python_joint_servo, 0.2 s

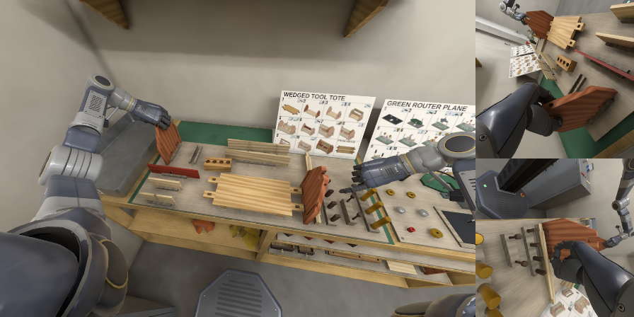R joints 71 70 -69 78 103 -96 -123, 477 -348 155, 48 10 -87, -47 87 -16, 0, tips 33 78 94, 29 110 121, 5 40 64, -10 37 59, -22 38 54. L joints 45 81 -50 27 93 -95 -126, 625 427 187, 47 -1 -88, 11 99 5, 13, tips 15 -32 124, 21 -61 125, 4 -58 126, -13 -57 122, -28 -57 110. Torso joints 625. Base. Head 9 49. Camera 111 12 624, 65 10 -75, 15 -99 0
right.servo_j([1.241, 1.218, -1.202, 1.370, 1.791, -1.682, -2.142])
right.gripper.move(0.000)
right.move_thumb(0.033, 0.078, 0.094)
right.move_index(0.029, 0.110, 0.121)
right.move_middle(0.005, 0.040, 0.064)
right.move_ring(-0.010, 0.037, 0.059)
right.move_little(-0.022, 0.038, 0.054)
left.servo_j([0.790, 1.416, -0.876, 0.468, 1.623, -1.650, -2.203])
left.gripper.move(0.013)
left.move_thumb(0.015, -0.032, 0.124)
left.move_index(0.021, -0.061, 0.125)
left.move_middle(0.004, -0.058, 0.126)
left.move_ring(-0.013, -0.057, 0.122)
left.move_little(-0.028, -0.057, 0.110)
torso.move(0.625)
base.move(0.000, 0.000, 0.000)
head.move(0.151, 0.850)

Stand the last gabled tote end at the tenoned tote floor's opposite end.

right.move_thumb(0.032, 0.079, 0.095)
right.move_index(0.029, 0.110, 0.122)
right.move_ring(-0.010, 0.038, 0.058)
right.move_little(-0.021, 0.038, 0.054)
left.servo_j([0.791, 1.416, -0.876, 0.468, 1.623, -1.649, -2.202])
left.gripper.move(0.000)
left.move_thumb(0.017, -0.050, 0.119)
left.move_index(0.020, -0.054, 0.123)
left.move_middle(0.004, -0.053, 0.123)
left.move_ring(-0.012, -0.054, 0.121)
left.move_little(-0.028, -0.056, 0.109)
